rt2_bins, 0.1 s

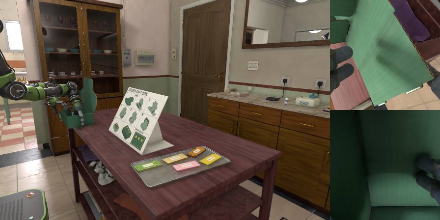R 502 -92 23, 10 -3 -99, -10 99 -4, 74, tips 0 -46 146, 12 45 147, -12 45 147. L 442 244 26, 47 -61 -64, -39 51 -76, 74, tips 0 46 145, 12 -46 147, -12 -45 146. Base. Camera 252 -1503 431, 54 81 -24, 84 -55 1

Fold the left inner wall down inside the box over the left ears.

0 128 128 128 128 128 128 89 128 128 128 128 128 128 128 128 128 128 127 135 128 128 128 104 128 128 128 128 128 128 128 128 128 128 128 128
